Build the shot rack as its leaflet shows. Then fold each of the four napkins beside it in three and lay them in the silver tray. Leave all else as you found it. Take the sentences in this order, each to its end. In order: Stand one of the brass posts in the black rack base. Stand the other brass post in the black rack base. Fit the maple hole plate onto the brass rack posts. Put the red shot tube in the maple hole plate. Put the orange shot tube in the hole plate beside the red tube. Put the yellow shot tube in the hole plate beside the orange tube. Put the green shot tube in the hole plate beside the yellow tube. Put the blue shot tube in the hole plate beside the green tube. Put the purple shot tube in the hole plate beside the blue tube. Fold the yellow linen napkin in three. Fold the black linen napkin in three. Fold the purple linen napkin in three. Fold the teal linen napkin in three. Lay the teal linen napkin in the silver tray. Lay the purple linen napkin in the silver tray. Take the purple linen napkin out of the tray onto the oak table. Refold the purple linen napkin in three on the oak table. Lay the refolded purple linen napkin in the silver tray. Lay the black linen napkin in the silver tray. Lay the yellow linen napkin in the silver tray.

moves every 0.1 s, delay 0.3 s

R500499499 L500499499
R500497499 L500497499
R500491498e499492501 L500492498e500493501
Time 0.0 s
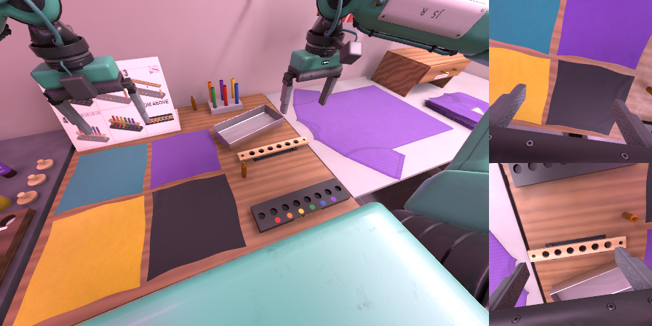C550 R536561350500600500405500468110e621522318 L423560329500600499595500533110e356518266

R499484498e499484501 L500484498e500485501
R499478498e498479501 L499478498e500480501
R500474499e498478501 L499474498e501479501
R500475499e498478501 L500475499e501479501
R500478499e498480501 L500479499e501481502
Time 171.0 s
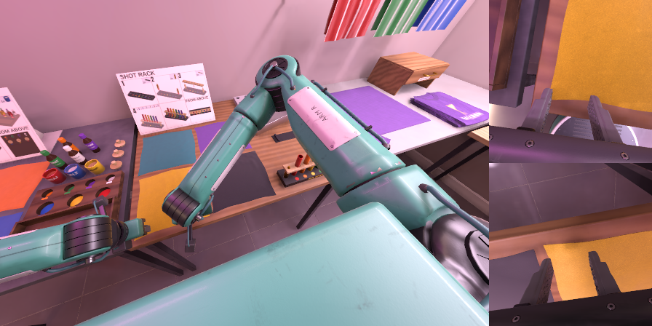C550 R453642312490594533405501468046e518546350 L408643295489594532595500532046e336561236

R502499500 L502499500
R503499501 L502498500
L502498500
R502499500
hold
hold
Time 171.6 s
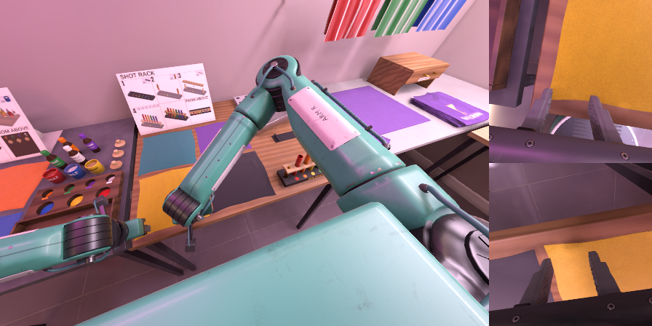C550 R453642312489594533405500468046e519546350 L408642296489594532595500533046e336561237

R500504501 L500504501e501500503
R500508504 L500509504e501501506
R499511505 L500511505e500503505
R499511506 L500510505e501503506
R499509505 L499509504e502504505
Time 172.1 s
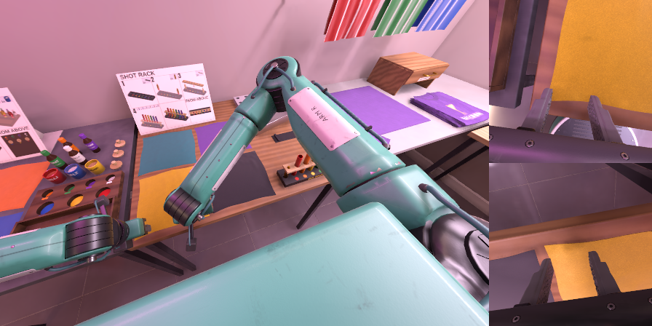C550 R453643313489594533405500468046e519547350 L408644296489594532595500533046e336561237

R500507504 L500508504
R500505503 L500505503
R500505502 L500504502
L500504501
R501504501 L500504501
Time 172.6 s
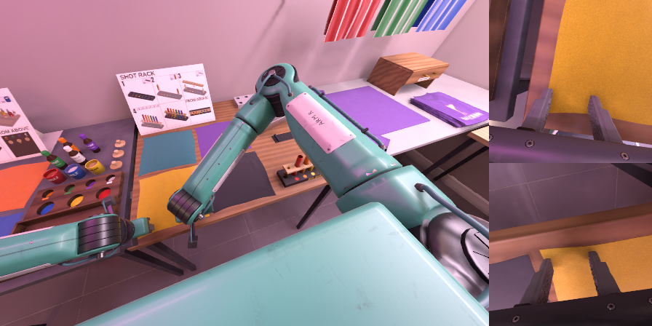C550 R452648316489594533405501468046e519550350 L407649299489594532595500533046e337564240

hold
hold
R501502501 L500503500
R501501500 L501501499
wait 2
R501501499500500501496 L502501500500500500496
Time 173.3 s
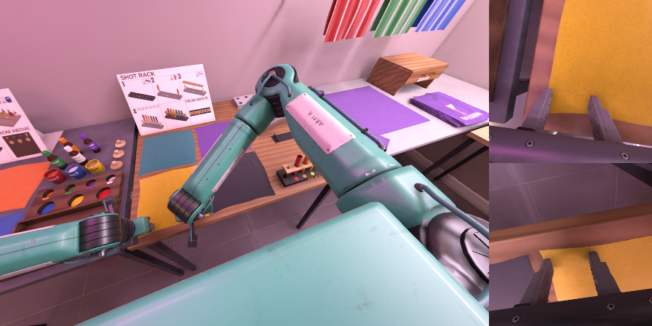C549 R452649317489594533405500468046e518551351 L407650300489594533595500532046e337564241

R500501499
R499501499500500500496 L503501500500500500496
R498501498 L503501500
R498501498500500500496 L503501500500500500496
R499501498 L504501500
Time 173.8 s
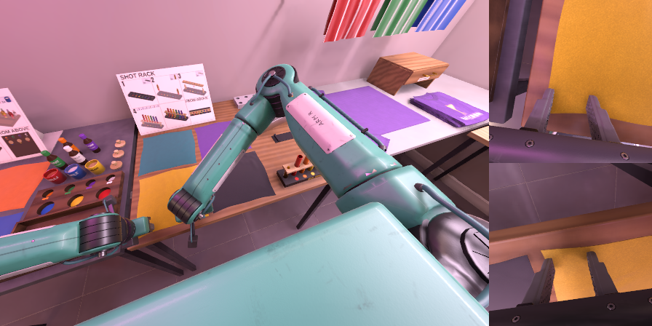C550 R452649316489594533405500468042e519551351 L407649299489594532595500532042e337564241

R499501499500500500496 L504501500500501500496
R499501499 L504501500
R499501499500500501496 L503501500500500500496
hold
R501501499499500500496 L501501500500500500496
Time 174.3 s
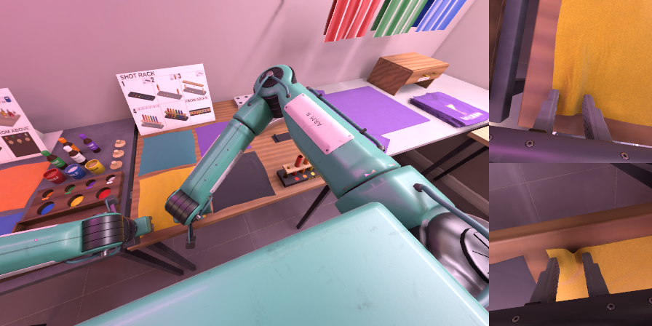C550 R451649316490594533405501468030e517551350 L408649300489594533595500532030e337564242

hold
R501501499500500500496 L501501499500500500496
hold
R502501500500500500496 L500501499500500500496
hold
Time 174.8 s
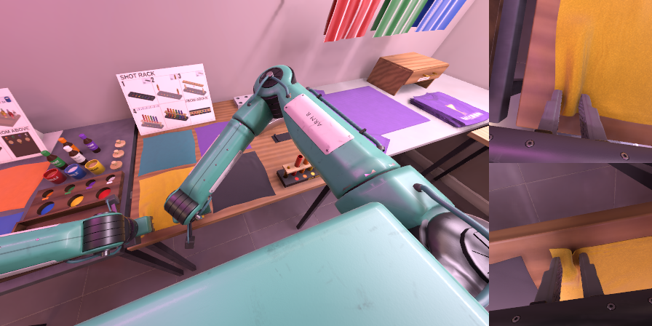C550 R450649316489594533405500468022e517551350 L409649300489594533595500532022e338564243

R502501500500500500496 L500501499500500500496
hold
R502501500500500500497 L501501499499500500497
hold
R501501500500500499497 L501501500500500501497
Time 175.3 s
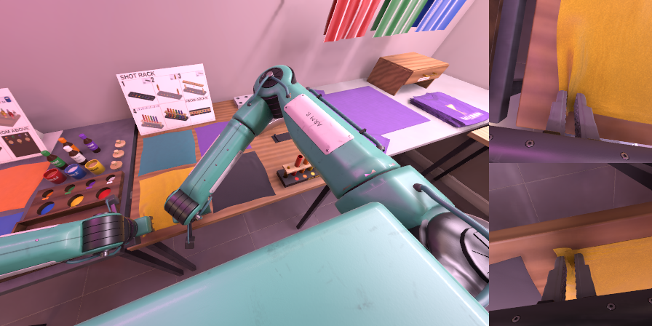C550 R450649316489594533405500468012e517551350 L409649300489594533595499532011e337564242

hold
hold
hold
R501500500498500500497 L501499499498500499500
R501498500496500499500 L501496500496500498500
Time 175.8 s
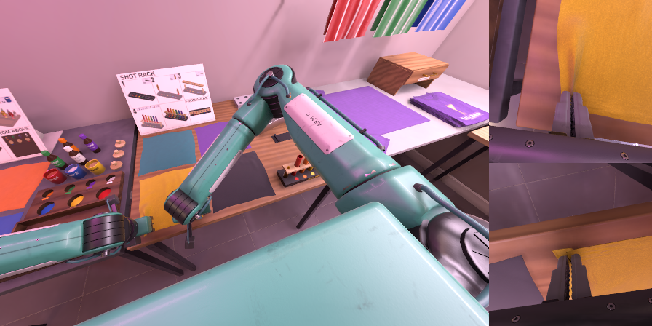C550 R450649316489594533405500468005e517551350 L409649300489594533595500532002e337564243

R502496501494500497500 L500493501493500498500
R502492502492500496500 L500490501491500497500
R501489503489500496500 L499487502489500496500
R501486503487500495505 L498485503487499496500
R500486505487500495500 L498485505486500496500
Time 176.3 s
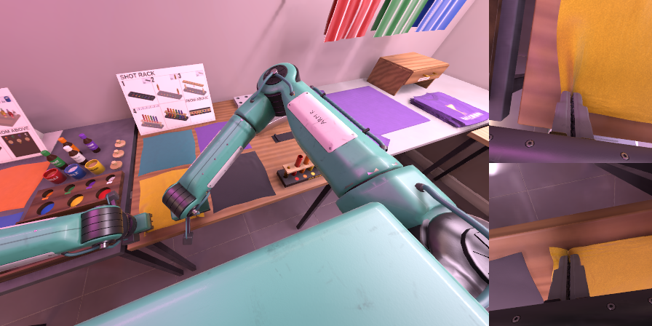C550 R450647316491596526405500468002e520550351 L409648300492596526595500532002e338563243

R499486507486499495500 L498486507486500496500
R498487508486499495500 L497487508486500496500
R498488509486500495500e507504502 L497488509486500495500e505490515
R498490510487500495500e506508502 L496490510486500495500
R498490512487500495500e506511502 L496491511487500496500
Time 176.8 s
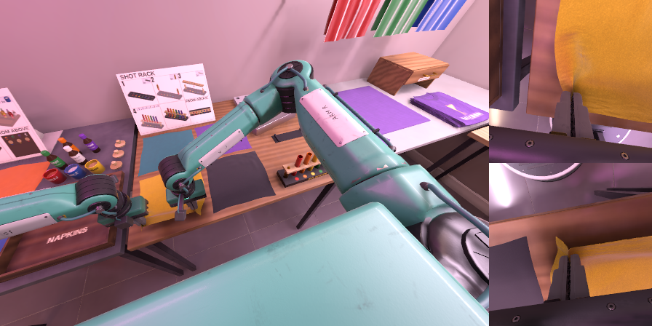C550 R449640318499600502405500468002e527549353 L408641303500600502595500532002e339556247

R497492512486500495500 L496492512487500496500
R497493513486499495500 L495493513486500496500
R497495514487499495500 L495495513486500495500
R496497514487500495500 L495497513486500495500
R496499513487500495500 L495498513487501496500
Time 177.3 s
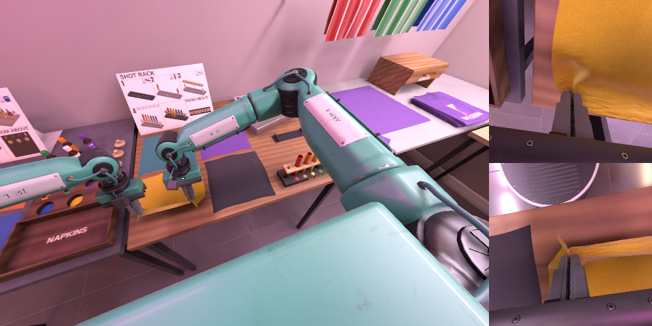C550 R447635324508597476405500468002e530553354 L406636309508597476595500532002e342553255

R497500513486499495500 L495500513487501496500
R497501513486499495500 L496502513487500495500
R497503513487500495500 L496503512486500495500e516508526
R497505512487500494500 L496505512486500496500
R498507512487500495500 L496506511487500496500
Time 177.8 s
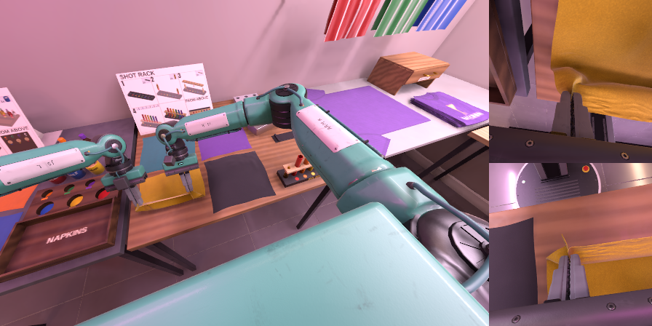C550 R445635332516586452405499468002e527562353 L403635317517586452595499532002e347556266

R498508511487499495500 L497508510487501496500
R498509509487499495500 L497509509487501496500
R499509507489499496500 L497509507488500497500
R499508505491499496500 L498508504490500497500
R500506503493499497500 L500505502493501498500
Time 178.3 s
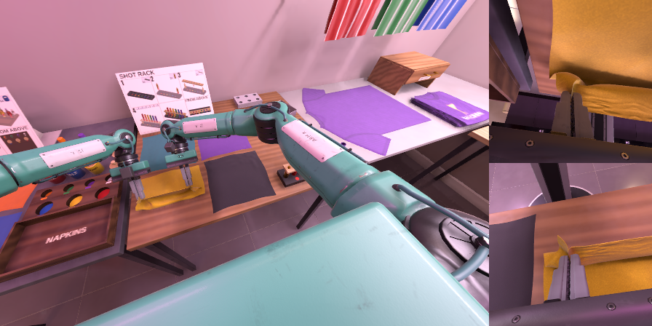C550 R442638338523570432405500468002e517573348 L401638323523570432595500532002e357562278

R501504502495500498500 L500504501496501499500
L500501500498500500500
L501500499499500500500
hold
hold
